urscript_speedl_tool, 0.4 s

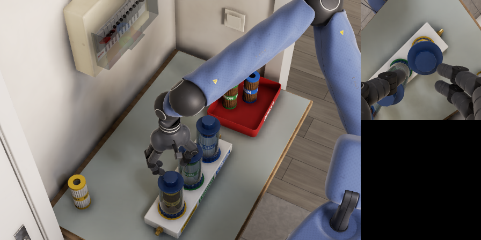R -45 1347 939, 0 100 1, -97 0 -25, 48, tips 0 -36 176, 15 35 178, -15 34 178. Camera 2472, -1 77 63, 100 1 0

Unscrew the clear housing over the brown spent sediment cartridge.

speedl(in_tool([0.018, 0.019, 0.030, 0.00, 0.01, 0.25]), a=5)
rq_move(174)
set_thumb([0.000, 0.000, 0.000])
set_index([0.000, 0.000, 0.000])
set_middle([0.000, 0.000, 0.000])
